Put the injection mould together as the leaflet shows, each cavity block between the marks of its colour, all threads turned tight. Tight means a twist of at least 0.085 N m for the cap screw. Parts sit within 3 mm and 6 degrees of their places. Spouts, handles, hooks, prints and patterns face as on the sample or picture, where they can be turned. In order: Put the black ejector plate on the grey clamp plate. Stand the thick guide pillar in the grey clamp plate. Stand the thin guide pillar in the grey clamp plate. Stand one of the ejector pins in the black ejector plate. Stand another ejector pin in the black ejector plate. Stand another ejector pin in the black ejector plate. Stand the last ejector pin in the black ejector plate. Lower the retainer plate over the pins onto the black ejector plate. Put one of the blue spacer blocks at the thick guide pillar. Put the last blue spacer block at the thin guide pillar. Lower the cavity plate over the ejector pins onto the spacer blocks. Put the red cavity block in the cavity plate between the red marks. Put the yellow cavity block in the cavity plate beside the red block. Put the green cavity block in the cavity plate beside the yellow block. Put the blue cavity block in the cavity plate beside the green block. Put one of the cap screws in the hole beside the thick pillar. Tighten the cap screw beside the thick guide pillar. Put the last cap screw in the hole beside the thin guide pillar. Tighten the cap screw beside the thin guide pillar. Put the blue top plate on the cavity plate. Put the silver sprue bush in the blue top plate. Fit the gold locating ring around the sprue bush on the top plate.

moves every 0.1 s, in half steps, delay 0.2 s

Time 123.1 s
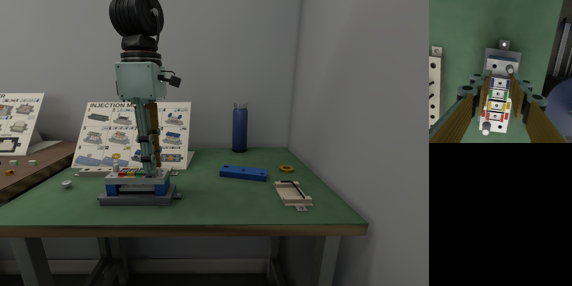C516 R460552379500600500499500400033e434361334

R500508500
R500506500
hold
hold
R500504500500502500510
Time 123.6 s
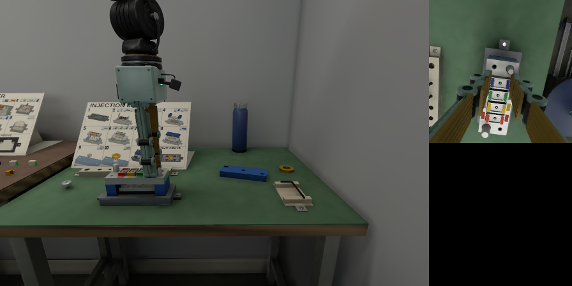C516 R460553379500600500499500400033e434362335

R500502500500500500506
R500502500500500500500
hold
hold
hold
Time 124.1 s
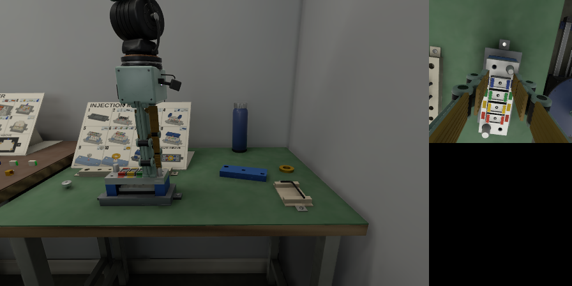C516 R460553379500600500498500400039e434362335

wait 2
R500486500
R498472502
R492456510500492500500
R485452526500484500482
R470458552500476500500
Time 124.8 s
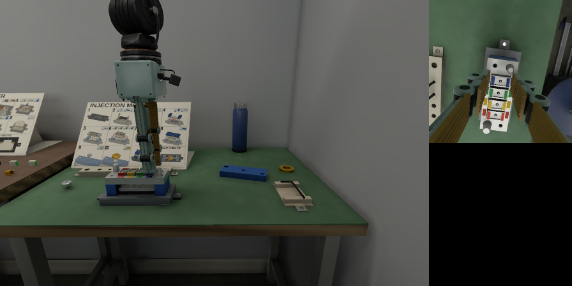C516 R459548380500600500500500400039e432359332

R457470575500468500500
R450486587498464500500
R450494589500464500500
R450508591502464502500
R450518587502466502500
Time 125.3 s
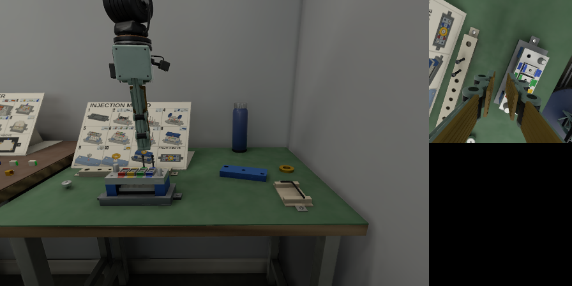C516 R448541399501600499528499404021e421359338

R454532578502472502500
R463548564502480502500
R479552535504490501500
R495548513
R500538500
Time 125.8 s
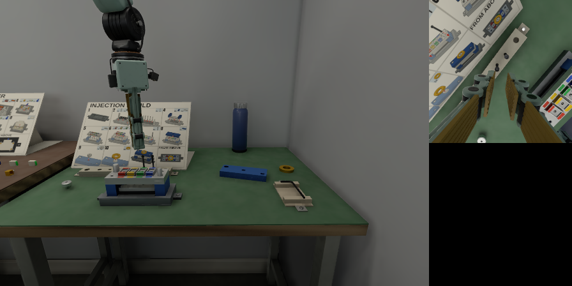C516 R438550417501600498549498413021e415371351

R502530500
R500518498
hold
hold
hold
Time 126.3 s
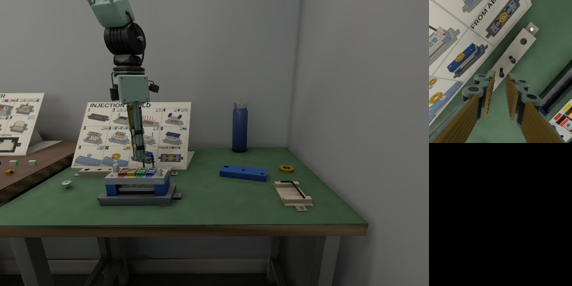C516 R438556417500600500549500413021e417374354

R500500500500500500486
hold
hold
hold
hold
hold
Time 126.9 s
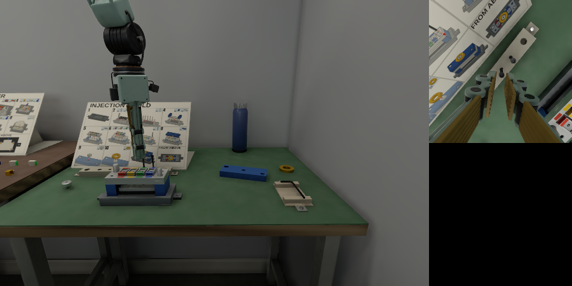C516 R438556417500600500549500413008e417374354

hold
R500502500500500500497
hold
hold
hold
hold
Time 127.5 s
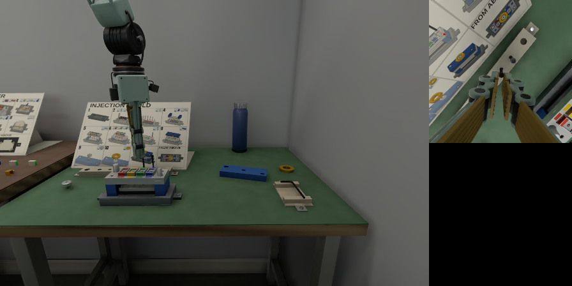C516 R438556417500600500549500413007e417374354

R500486500
R500466498
R501432494500494500500
R499410488500490500500
R497400470498484502500
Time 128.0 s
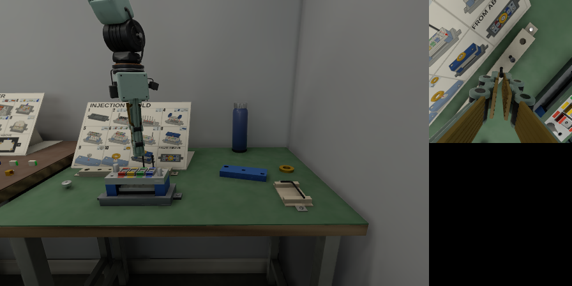C516 R438551416500600500549500413007e416369350

R495406452498478500500
R492420428498476500500
R489436412498478500500
R490458400496478501500
R489476394496476501500
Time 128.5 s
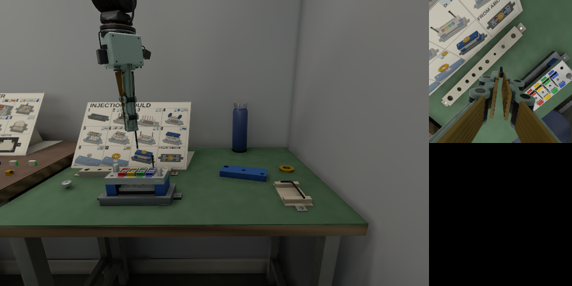C516 R436528404501600501564501423007e411350331

R487496396496476501500
R489514402496476501500
R492538434494478501500
R496552464494478501500
R497554488496482501500
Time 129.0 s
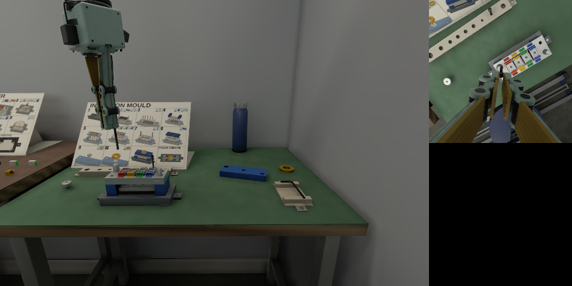C516 R434524380501600502577501437007e410341319

R499542496496486501500
R500520500
R500508502
hold
hold
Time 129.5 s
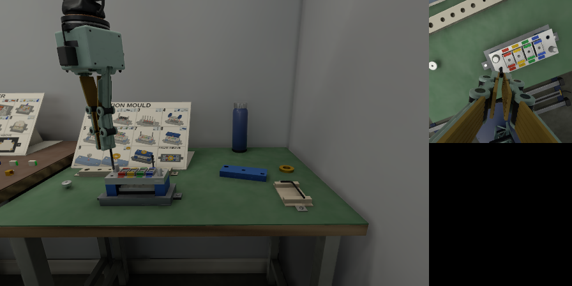C516 R433535376500600500586500449007e413346325

R496504493502500500500
R493508487
R494512489
R497512497
R500514500
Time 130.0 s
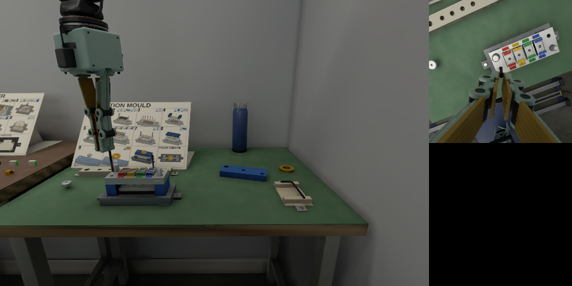C516 R433536374500600500586500448007e413346325

R500520500
R500534500
R500546500
R500550500
R500546500
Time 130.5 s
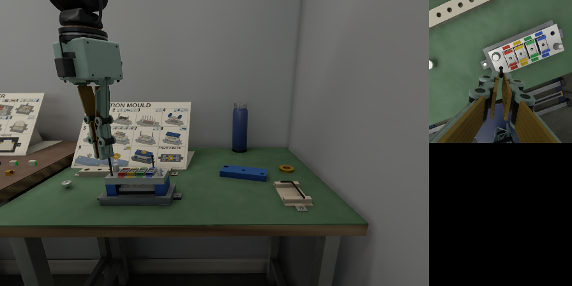C516 R432543374500600500586500448007e415351331

R500532500
R500518500
R500508498
R500506500
R500504500
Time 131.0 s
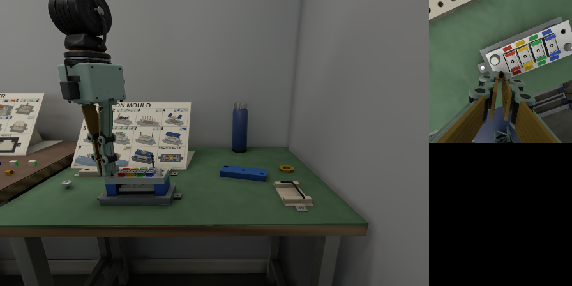C516 R432552374500600500586500448007e418357336

R500502500500502500500
R498502502500514500500
R498502502500526500500
R497502503500534500500
R497502503500536500500
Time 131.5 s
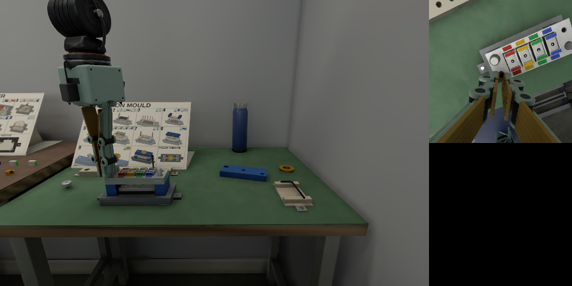C516 R432553374500600500582500443007e417357337

R497502503500536500500
R498502502500536500500
R498502502500536500500
R498502502500534500500
R498502502500520500500
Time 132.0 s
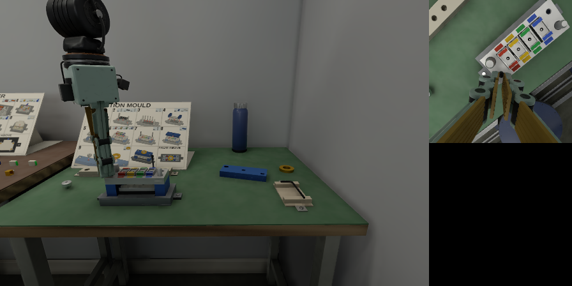C516 R431553375501600500559500420007e417357337

hold
R500502500500502500500
hold
hold
R500502500500500500509
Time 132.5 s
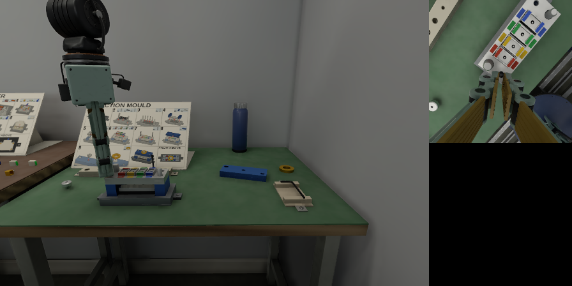C516 R431553375501600500549500413007e416357338

hold
hold
R500502500
hold
hold
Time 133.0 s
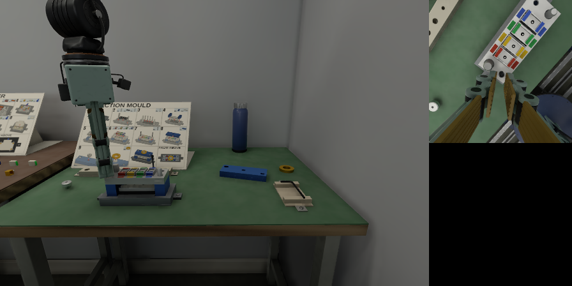C516 R431553375501600500549500413016e416357338

R500480500
R502464502500502500500
R505464505500514500500
R511480512500528500540
R514492515500534500500
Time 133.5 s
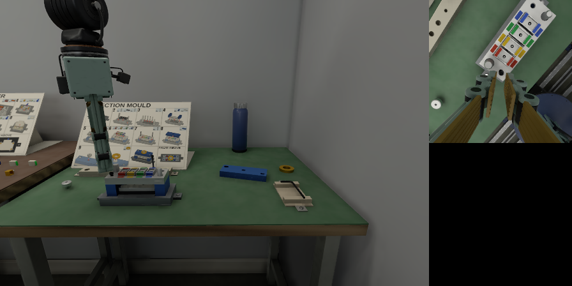C516 R432547375501600500545500411016e415353334

R516494515500536500500
R516498515500536502500
R514500515500534502500
R514504515500534500500
R513510513500532500500
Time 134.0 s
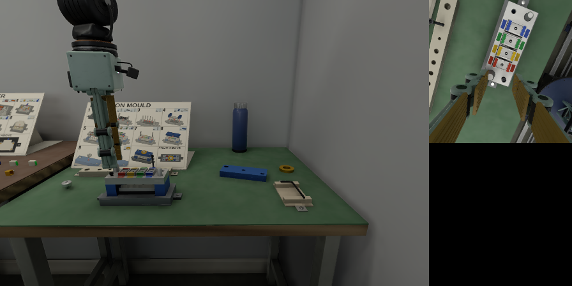C516 R436546379500600500514500401056e417354334

R508520507500520500500
R502526502
R500528502
R501520504
R500512510
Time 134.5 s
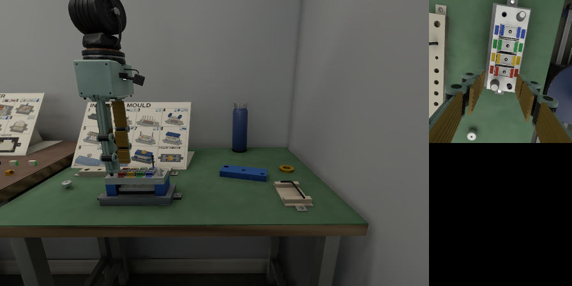C516 R437551381499600499499499400056e420358338

R497506515
R486502511
R474500510
R465500510
R467500509504502499500
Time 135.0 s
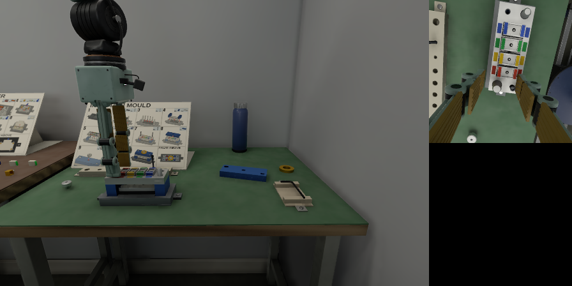C516 R436553382499600498499498400056e419360340

R478498501
R492496493
R510496492
R525498494
R533502501
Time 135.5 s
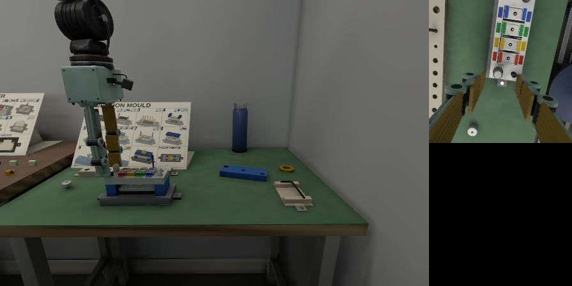C516 R431552381501600500499500400056e415358340

R531502503
R520502508
R505502513
R486502511
R474502510
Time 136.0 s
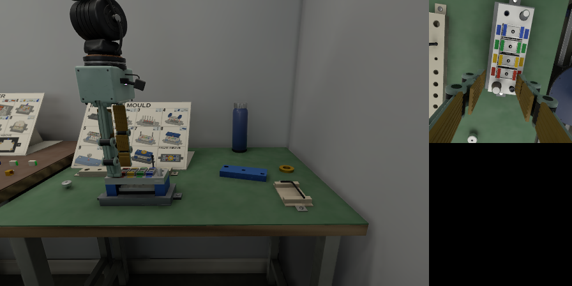C516 R437553382499600499499499400056e420360339

R465502510
R465500510
R478498501
R492496493
R510496492
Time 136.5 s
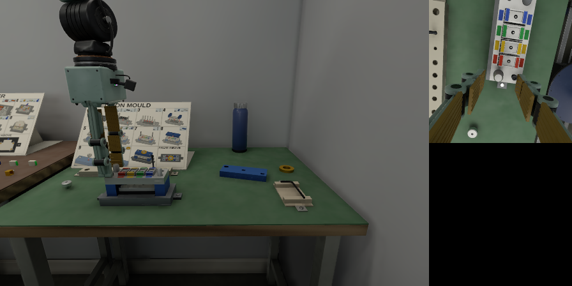C516 R431553382501600499499499400056e415359341

R525498494
R533502501
R531502503
R518504508
R503502514
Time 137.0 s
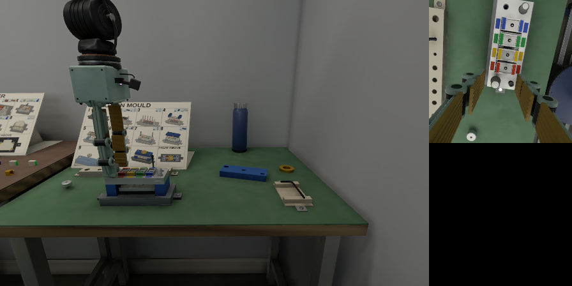C516 R436553381500600500498500400056e419359339

R486502511
R474500512
R466500512
R467500509
R478498501
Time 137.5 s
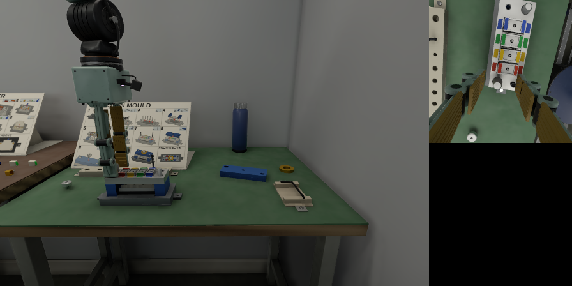C516 R434553382500600498499498400056e418360340

R490496494
R510494492
R525496494
R533502499
R531504503
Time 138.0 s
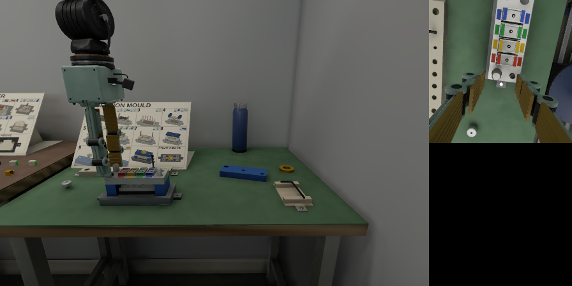C516 R433552381500600500499500400056e417359339

R521504510
R503502516
R486502511
R474500510
R465500510
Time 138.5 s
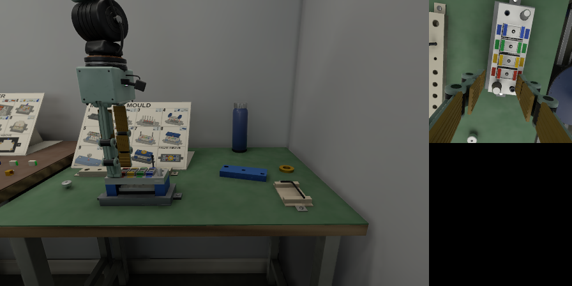C516 R437553382499600499499499400056e420360340

R465498510
R478496501
R492494493
R511494494
R525498494
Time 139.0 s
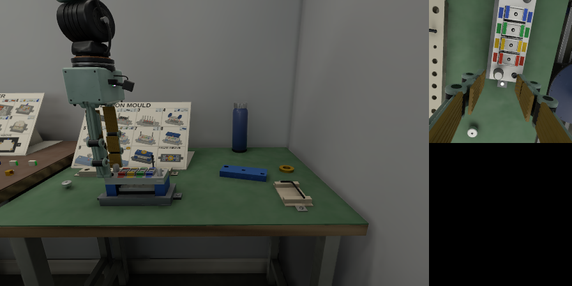C516 R430553382500600499499499400056e415360341

R533502499
R531504501
R519504510
R503502516
R486500511
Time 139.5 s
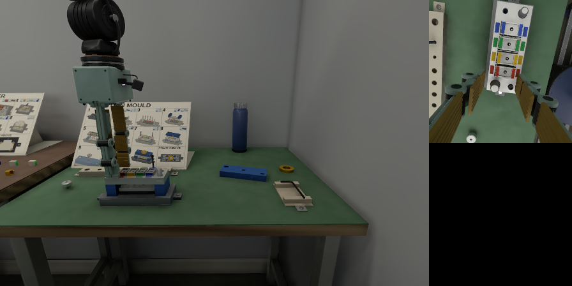C516 R437553382499600500498500400056e420360339

R474500512
R465500510
R465498508
R474496502
R484494493
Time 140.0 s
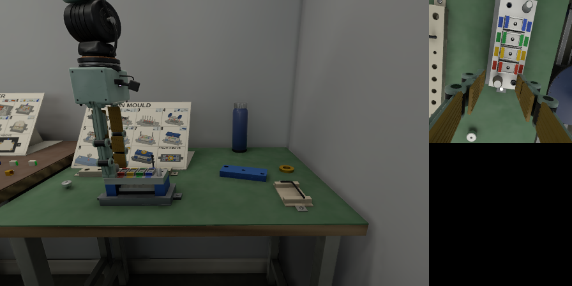C516 R433553382500600499499499400056e417360341

R508496492
R525498494
R533502499
R531504501
R519504510
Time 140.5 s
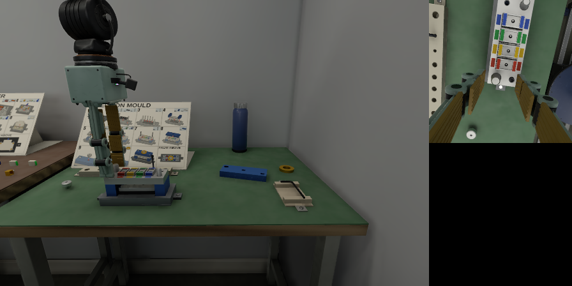C516 R435553381500600500499500400056e418359339

R504502518
R486500511
R474500510
R463500510
R463500510
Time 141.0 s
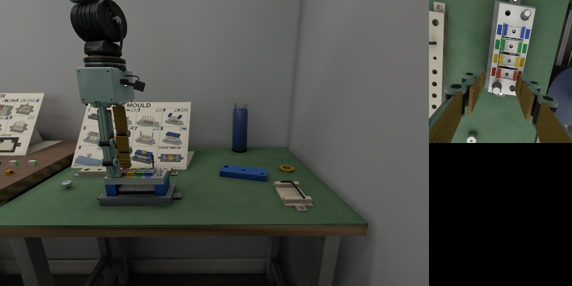C516 R435553382500600499499499400056e419360340

R472500510
hold
hold
R494498511
R496498509
